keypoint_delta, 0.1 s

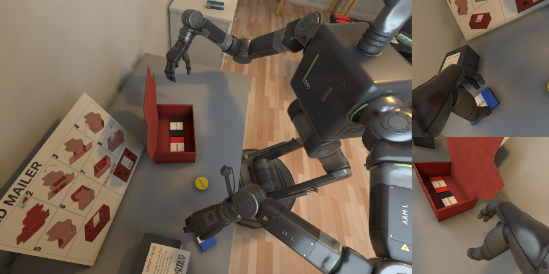R -47 605 724, 17 97 -19, -76 0 -65, 69, tips 14 5 125, 24 88 126, 6 89 125, -10 40 66, -22 39 59. L 56 696 133, -2 100 0, 94 2 33, 47, tips 15 -15 125, 25 -79 127, 6 -76 126, -10 -41 64, -22 -40 58. Base. Camera 1503, 9 83 55, 99 -10 0

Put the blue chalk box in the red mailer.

R500500500496500497503500503t500500500i500500500r500500499l500500500 L514503479504501511498501489t500501499i499500499m500497499r500500502l500500501 B500500500
